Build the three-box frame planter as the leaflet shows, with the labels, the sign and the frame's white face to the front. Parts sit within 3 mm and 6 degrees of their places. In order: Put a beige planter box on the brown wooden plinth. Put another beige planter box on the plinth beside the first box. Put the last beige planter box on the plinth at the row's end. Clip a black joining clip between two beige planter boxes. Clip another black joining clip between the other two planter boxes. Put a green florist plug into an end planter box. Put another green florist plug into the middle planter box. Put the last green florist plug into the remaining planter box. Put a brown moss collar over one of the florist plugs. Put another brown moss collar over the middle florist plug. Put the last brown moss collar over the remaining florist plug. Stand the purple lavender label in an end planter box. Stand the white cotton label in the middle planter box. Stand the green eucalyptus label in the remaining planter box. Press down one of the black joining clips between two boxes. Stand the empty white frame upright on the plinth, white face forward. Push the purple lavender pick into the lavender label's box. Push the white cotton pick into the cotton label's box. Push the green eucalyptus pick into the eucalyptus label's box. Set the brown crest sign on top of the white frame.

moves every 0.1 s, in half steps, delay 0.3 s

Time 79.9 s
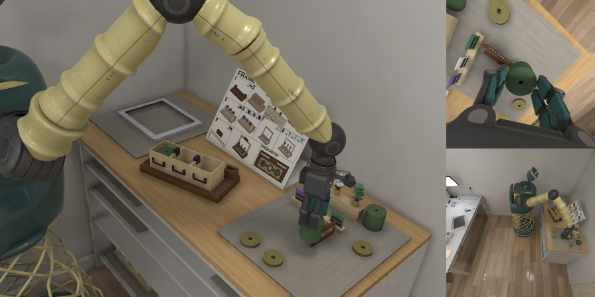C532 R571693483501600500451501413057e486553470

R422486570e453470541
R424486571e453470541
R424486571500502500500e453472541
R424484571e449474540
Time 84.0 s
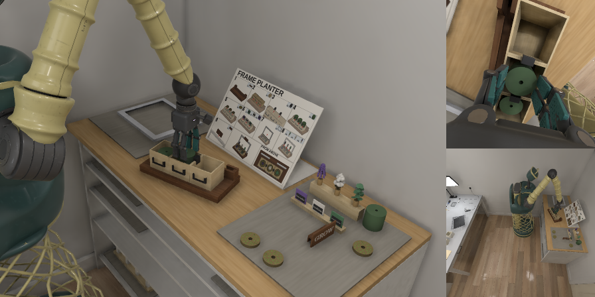C532 R482701567500600500449500414057e435538531

hold
R500500500500500500515
hold
hold
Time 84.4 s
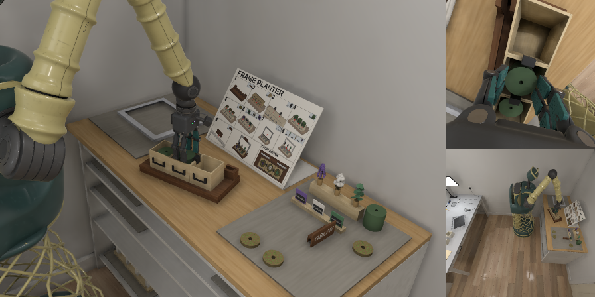C532 R482702567500600501449500414057e436539532

hold
hold
hold
hold
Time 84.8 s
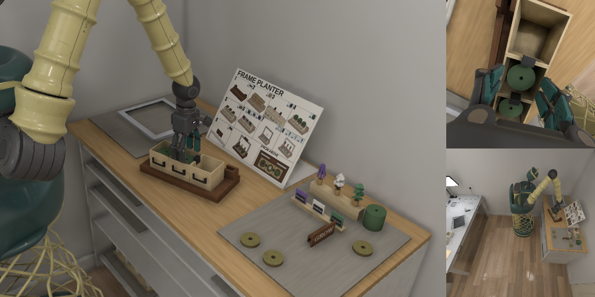C532 R482702567500600501449500414073e436539532

hold
R500496500
R500480500
R504462499
R518452493
R538452487500500500506e501482462
R566466479e528492463
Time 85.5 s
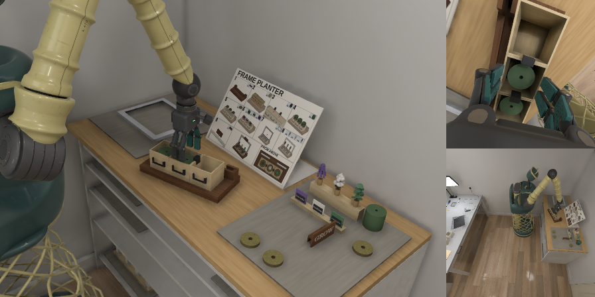C532 R482700567500600501449500414073e435538531

R589484470e549504473
R596496466
R597500467
R596500469
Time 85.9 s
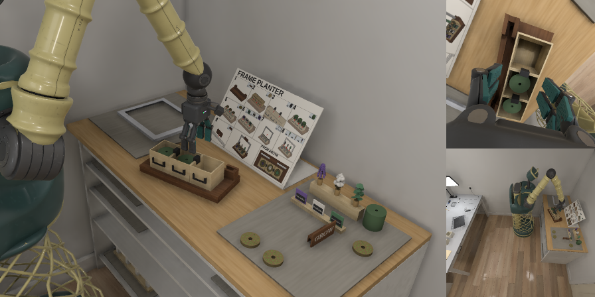C532 R493691562500600501449501414079e435535524

R597500467
R599500466499498499500
R599500466
R597500467
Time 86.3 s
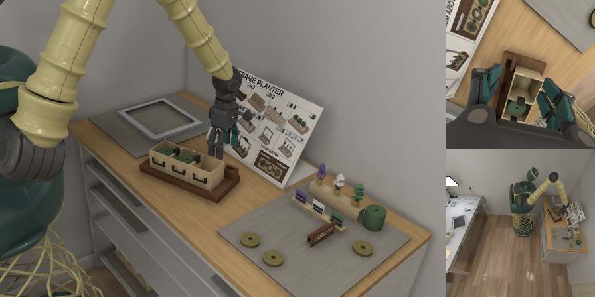C532 R515690555499600501449500414079e449538518

R597500467
R597500467
R597500467
R597500467
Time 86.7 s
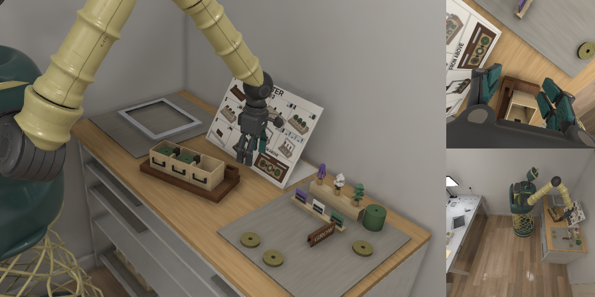C532 R537690547499600500450500413079e462543513

R597500467500498500500e559536469
R597500467
R597500467
R597498467500500497500
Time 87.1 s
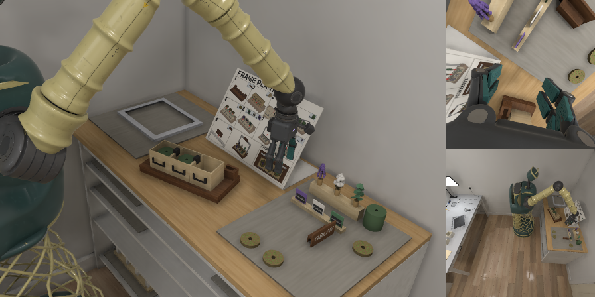C532 R559690539499600500450500413079e475550509

R596498469
R596500469
R597500467
R597500467
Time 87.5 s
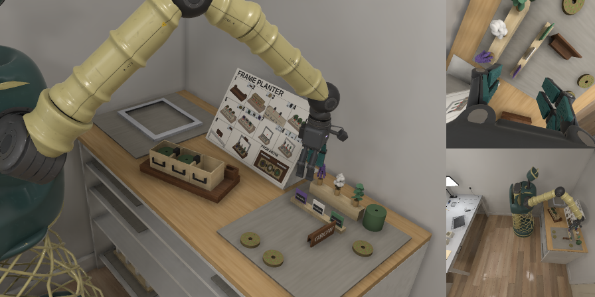C532 R581690531499600500451500413079e488559502

R595500467
R596500469500498497500
R596502469
R589516470
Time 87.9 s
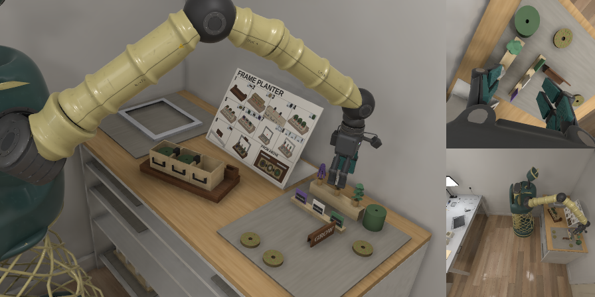C532 R602690523499600500451500413079e500571498

R576530474
R552546484
R530556493
R508548500
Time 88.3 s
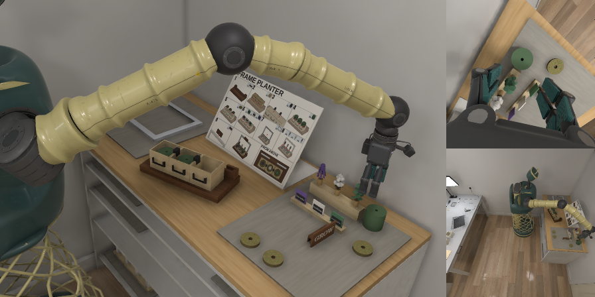C532 R623693515499600500451500413079e512588495

R500534503
R499518501
hold
hold
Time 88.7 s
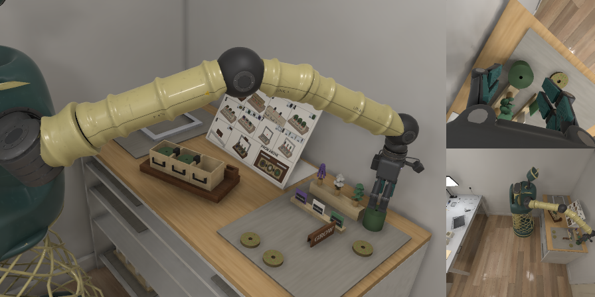C532 R629704513499600500451500413079e518602495

hold
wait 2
R496496501
hold
R497496503
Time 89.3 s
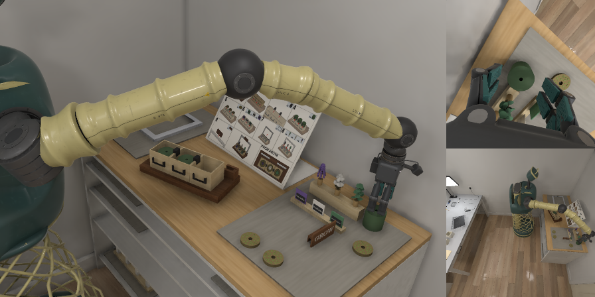C532 R629705513500600500451500413079e518603495

hold
hold
R499512499
R497524497501500501500
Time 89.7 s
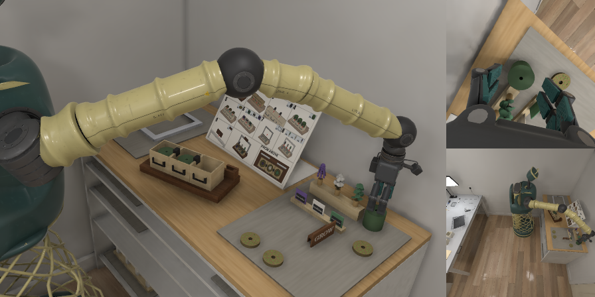C532 R628705513500600500451500413079e518602495

R499530499
R500524500
R497514500
R497502500
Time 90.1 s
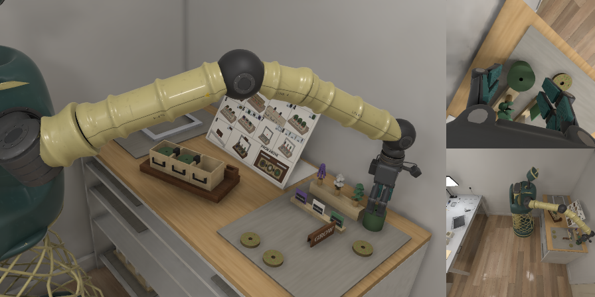C532 R628708513499600501451500413079e519604495

hold
R499498501500500500469
R499498501
hold
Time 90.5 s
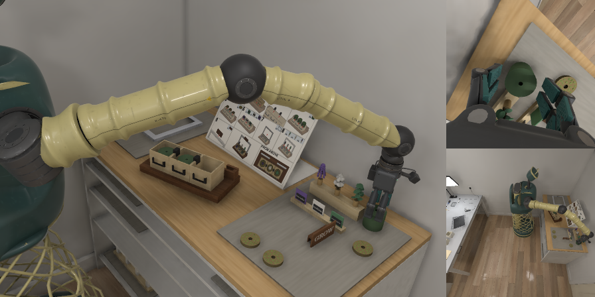C532 R628711513499600501451500413079e519606495

hold
hold
hold
R500478500
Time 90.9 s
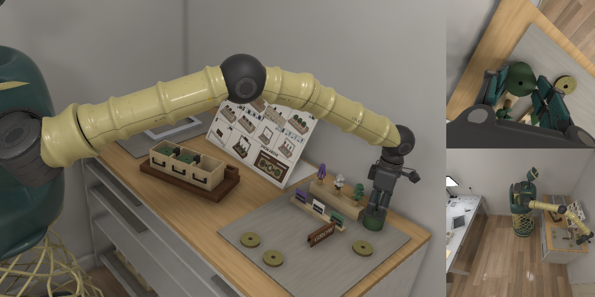C532 R628711513499600501451500413057e519606495

R500454500
R499426501
R496408501
R497396503
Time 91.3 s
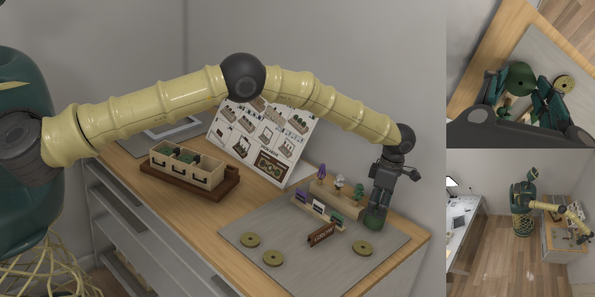C532 R629708513499600501451501413057e519605495

R492396503
R463416511
R431440521e450410496
R408464530e442406502
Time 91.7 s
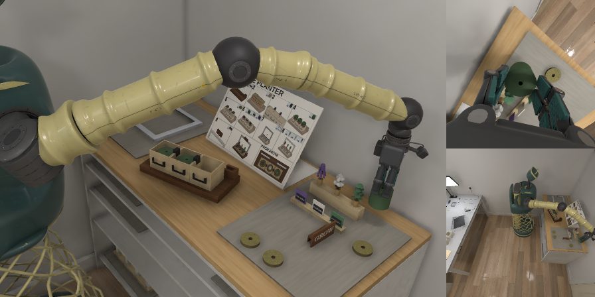C532 R628688513500600501451501413057e516596494

R398484531e439412507
R397496533e441422511
R397500533499502501500e439430513
R397500533
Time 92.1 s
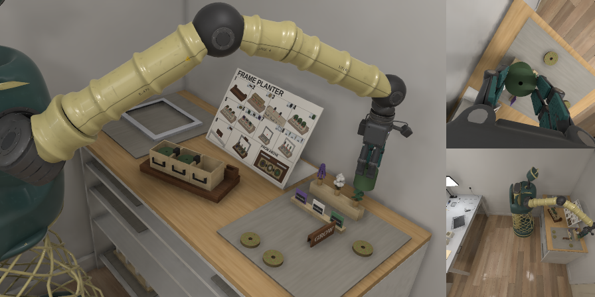C532 R613677518500600501451501413057e505577493

R397498533
R397496533
R397498533
R398500531
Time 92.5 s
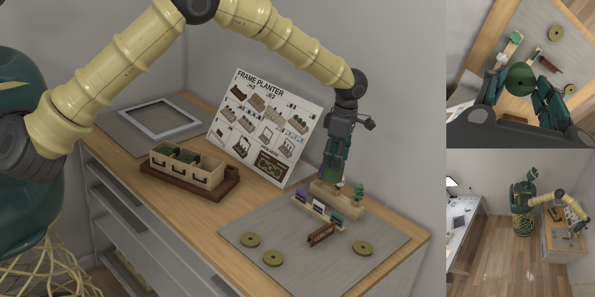C532 R590677526500600501451501413057e491561496

R398500531
R397498533499502501500
R397498533
R397498533e441466511
